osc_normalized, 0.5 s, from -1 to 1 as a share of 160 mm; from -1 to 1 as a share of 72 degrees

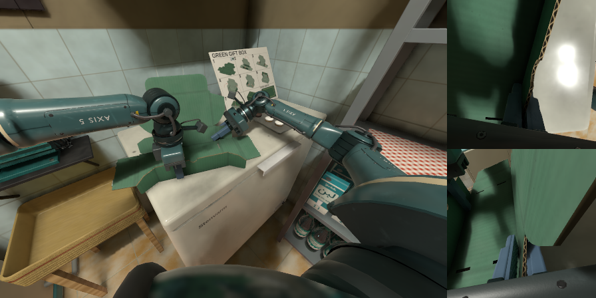R 541 -202 39, 10 86 -51, 99 -12 0, 13. L 431 -46 16, 0 0 -100, -99 11 0, 3. Base. Camera 107 -37 350, 70 -33 -63, -43 -90 0

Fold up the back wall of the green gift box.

[-0.001, 0.009, -0.010, 0.002, 0.001, 0.001, 0.93, 0.000, 0.000, 0.000, 0.000, 0.000, 0.000, 0.99, 0.000, 0.000, 0.000]
